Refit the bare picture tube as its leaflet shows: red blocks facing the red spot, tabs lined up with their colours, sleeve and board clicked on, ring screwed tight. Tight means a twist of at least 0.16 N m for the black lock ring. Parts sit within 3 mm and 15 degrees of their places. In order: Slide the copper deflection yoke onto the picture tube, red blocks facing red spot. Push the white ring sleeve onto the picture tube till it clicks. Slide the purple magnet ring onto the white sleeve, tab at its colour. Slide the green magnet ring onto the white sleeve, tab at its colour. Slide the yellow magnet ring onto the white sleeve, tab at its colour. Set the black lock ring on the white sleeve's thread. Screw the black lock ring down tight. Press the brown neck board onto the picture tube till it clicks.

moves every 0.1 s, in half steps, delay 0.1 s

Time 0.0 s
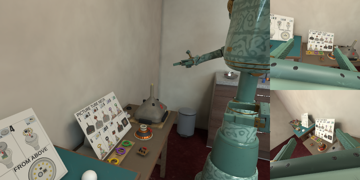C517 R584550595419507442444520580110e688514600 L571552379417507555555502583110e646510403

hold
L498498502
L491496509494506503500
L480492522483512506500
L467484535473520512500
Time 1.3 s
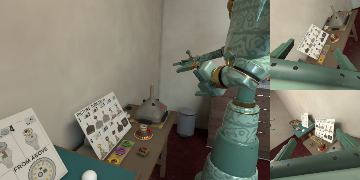C517 R583550595419507442444520581110e688514600 L546536415461536585561579494110e629506406

L462444611425594577500e441468511
L470446606426598580500e441464511
L477444600426606582500e443458513
L486446591429610578500e445456513
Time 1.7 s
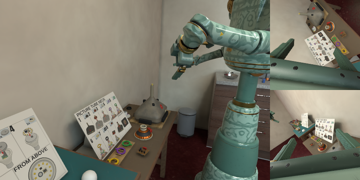C517 R583550595419507442444520581110e688515600 L538525438489568572482570431110e616499408

L492450584431614574500e447454511
L497454572434614566500e453454510
L500454564434614560500e457450510
L505460555437610552500e461452508
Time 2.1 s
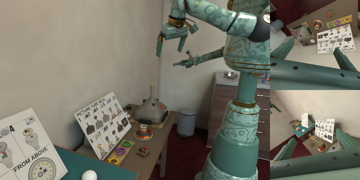C517 R583550595419507442444520580110e688515600 L536514455492593535408506462110e605489411

L508464547438606544500e467454507
L510468539438598538500e471456507
L511470531443588531500e475458506
L514476525448580523500e480462504
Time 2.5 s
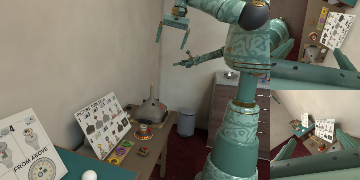C517 R583550595419507442444520580110e688514600 L538507465475597502413476542110e598479413

L514480519450570519500e484466503
L513482513456558516500e488470503
L511486511465546511500e490476503
L509490509471536507500e492482501
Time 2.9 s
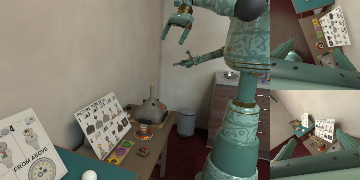C517 R583550595419507442444520580110e688514600 L540503468458589485448490585110e594472413

L506494505480526504500e496490500
L504496502490514503500
hold
hold
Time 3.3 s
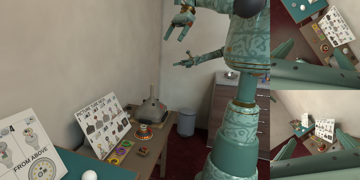C517 R583550595419507442444520580110e688514600 L541502470452586481463500593110e593469414

hold
R500498498
R495496493498498500500
R484494480496494500500
R471490467496490502500
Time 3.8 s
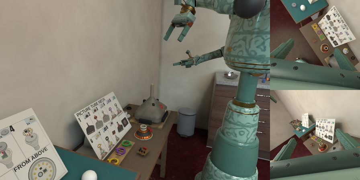C517 R583550594420506441443521580110e687515600 L541502470452586481462500593110e593469414

R458486454494484501500
R449482441494480501500e444512501
R442474428494476501500e434512498
R437466418494472499500e424510499
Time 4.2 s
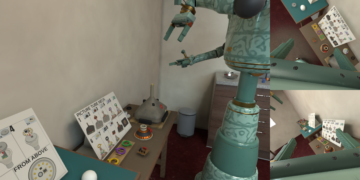C517 R573546582428502431433523571110e679517601 L541502470452586481462500593110e593469414

R434460412496468498500e413504504
R434456410500466498500e405498505
R436450408504464498500e399490505
R438446408508462497500
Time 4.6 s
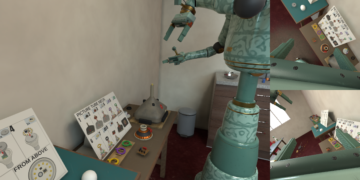C517 R558538563447501416418525552110e660518601 L541502470452586481462500593110e593469414

R442444412514462495500
R447442419521464494500
R450444431527468492500
R453448445533472493500
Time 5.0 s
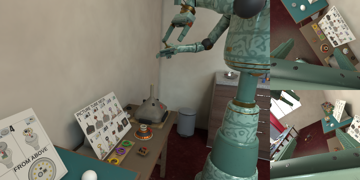C517 R546525545472514405408524531110e637511602 L541502470452586481462500593110e593469414

R455448462537476493500
R456450478541482494500e411420508
R457452492543488496500e421414509
R455450508545494496500e431410508
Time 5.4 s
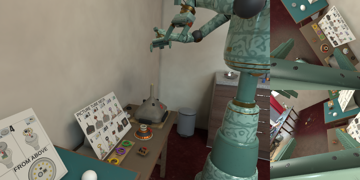C517 R536515537489541409405521521110e616497602 L541502469452586481462500593110e593469414

R454448522544500498500e441410505
R455446532542506500500e453412506
R458446538540510500500e461416504
R462448543536512501500e472424503
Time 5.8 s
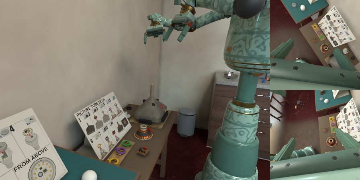C517 R526504542489567427405515528110e602478604 L541502469452586481462500593110e593469414

R464446545532514503500e478428504
R470450543528514503500e484436503
R476456540524514502500e490444503
R481462534520512504500
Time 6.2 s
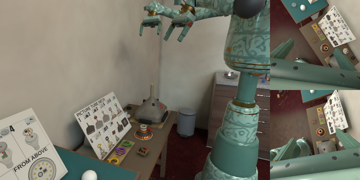C517 R519493552481582446409506540110e597462604 L541502470452586481462500593110e593469414

R485472527514508503500
R493482515508506503500
R497492506
hold
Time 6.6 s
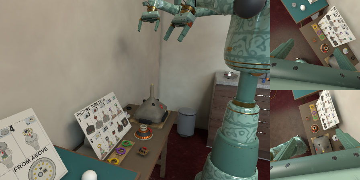C517 R516488557476586455411500546110e596455605 L541502470452586481462500593110e593469414

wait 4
R502498498
hold
hold
hold
B501499500
B504495499
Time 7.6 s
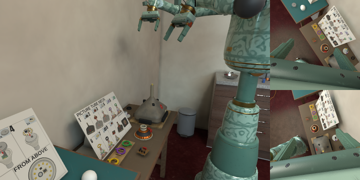C517 R516488556476586455411500546110e596455605 L541502470452586481462500593110e593469414

B508490497
B512485496
B515481495
B518477494
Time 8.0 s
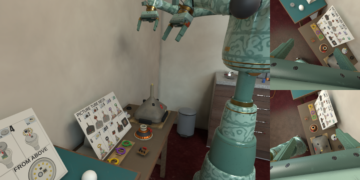C517 R514487561476586455412500547110e594455609 L539502474452586482463499593110e589469418

B520474493
B522472492
B523471492
B523470491
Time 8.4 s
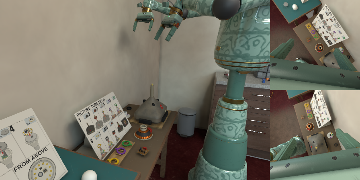C517 R507488576475586455413500549110e588455622 L530502488452586482465499594110e580469431

B523470491
B522472492
B521473493
B519476494
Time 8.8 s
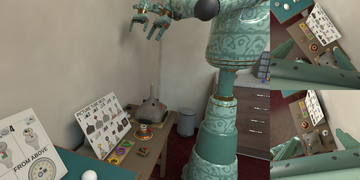C517 R499488594474586456414500551110e582455637 L520502505451586484467500595110e568469447

B516480495
B513484495
B509489496
B505493498
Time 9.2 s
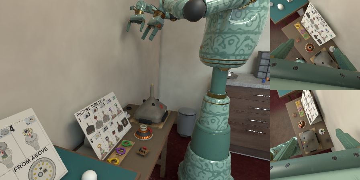C517 R493488606473586456415500552110e577455648 L513502517451586484469500595110e561469458

hold
hold
hold
hold
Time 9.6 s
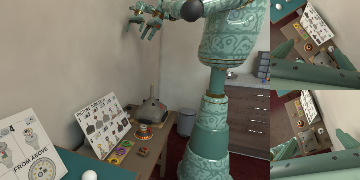C517 R493488608473586456415500552110e577455650 L512502519451586485469500595110e559469460

R500500502
hold
L502498500
hold
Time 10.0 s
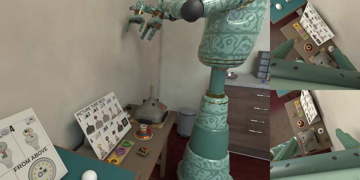C517 R493488608473586456415500553110e577455650 L512502519451586485469500595110e559469460

hold
hold
L500500500
R500506500e500504502 L502506500e498500498
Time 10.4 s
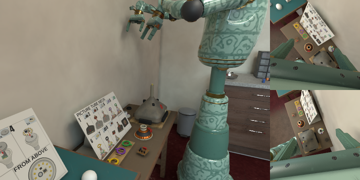C517 R493488608473586456415500553110e577455650 L512502519451586485469500595110e559469460

R502516500e500510502 L502516500e496502496
R502526500e502520504 L502526500e496510496
R502532500e500528502 L500532500e496518496
R500542500e500536502 L500542500e498528496
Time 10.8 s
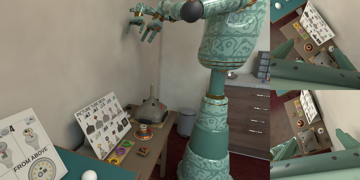C517 R493492608473586456415500553110e577457651 L512506519451586485469500595110e559470459

R500548500e502538502 L500548500e498532496
R502550500e502540504 L502550500e498536498
R502546500e500542502 L502546498e498536498
R502542500e500540502 L502542500e498536498
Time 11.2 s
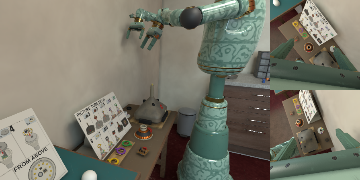C517 R493503608473586456415500553110e577466651 L512517519451586484469500595110e558477458

R502538500e500536502 L500536500e498532500
R502536500e500534502 L500536500e498530500
R500532500e498532502 L502532500e498528498
R500536500e498536502 L502538500e496532498
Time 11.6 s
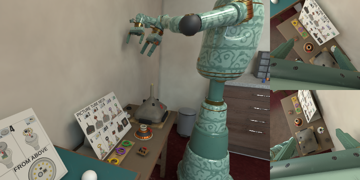C517 R493511608473586456415500552110e577474652 L512525519451586484469500595110e558484458

R502542498e500540502 L500542500e496536498
R502540498e500540502 L500540500e496536498
R500540500e498540502 L502540500e498536500
R500536500e498536502 L502536500e498534500
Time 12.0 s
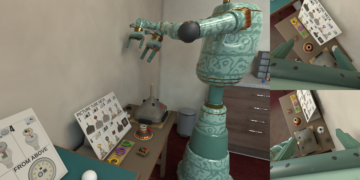C517 R493520608473586456415500553110e577482652 L512534519451586485469500595110e557491458

R502534500e498534502 L500534500e496532498
R502538500e500536504 L500538498e496534498
R502542500e498540504 L502542500e496536498
R500538500e498538504 L502538500e496534500
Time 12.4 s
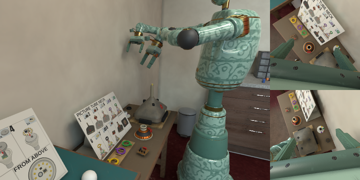C517 R493529608473586457415500552110e577490653 L512542519451586485469500595110e557499458

R500538500e498538504 L502538500e496534500
R502538500e498538504 L500538500e496534498
R502536500e498536504 L500536500e496532498
R502534500e498534504 L502534498e496530498
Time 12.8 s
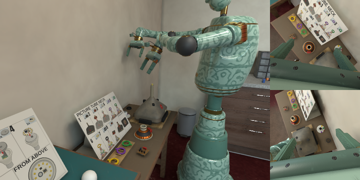C517 R493537608473586457415500553110e576498654 L512551519451586485469499595110e556506457

R502534498e498534504 L502534498e494528497
R500536498e498536504 L502538500e494530499
R500534500e498536504 L500536500e494530499
R502532500e497532506 L500532500e494526499
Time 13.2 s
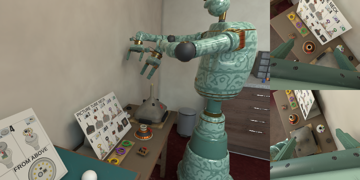C517 R493545608473586457415500553110e576506655 L512559519451586485469500595110e555513457

R502526500e497528506 L502524500e492522497
R502516500e497522506 L502516500e492514499
Le496502500
hold
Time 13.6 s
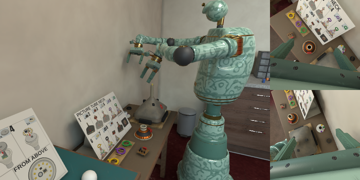C517 R493550608473586457415500553110e576512656 L512564519451586484469500595110e553517457

hold
hold
hold
hold
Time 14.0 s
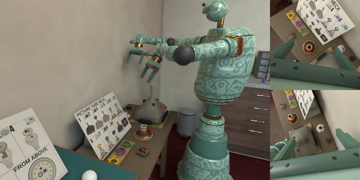C517 R493549608473586456415500553110e576512656 L512563519451586485469499595110e553517457

R502504500 L502504500
R502512500e500512502 L502512500e498508500
R500522500e498522504 L502522500e496514500
R500532500e496532504 L500530500e494524499
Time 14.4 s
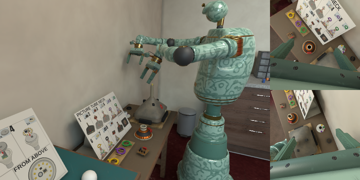C517 R493552608473586456415500553110e576513656 L512566519451586484469500595110e553518457

R500540500e497536506 L498538500e494530499
R500548500e497540506 L500548500e494536499
R500544500e495540506 L502544500e494536499
R502538500e495538506 L500536500e492534499
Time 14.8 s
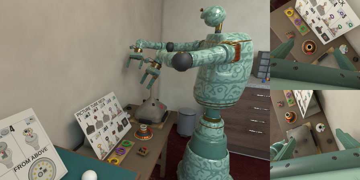C517 R493561608473586456415500553110e575521657 L512575519451586484469500595110e552524456

R502536500e495536508 L500536500e492532497
R500538500e495538508 L502538498e492534497
R500540500500500498500e493542505 L502542498500500498500e490538499
R500542500e495546508 L500542500e490540499
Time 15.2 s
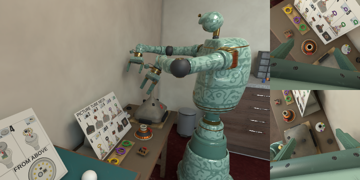C517 R493570608473586457415500553110e575529659 L512583519451586485469500595110e550532456

R500542500e495546510 L500542500e490540499
R502544500e497546510 L500544500e488540499
R502544500e497546510 L500544500e488540499
R500542498e495546510 L500542500e488538499
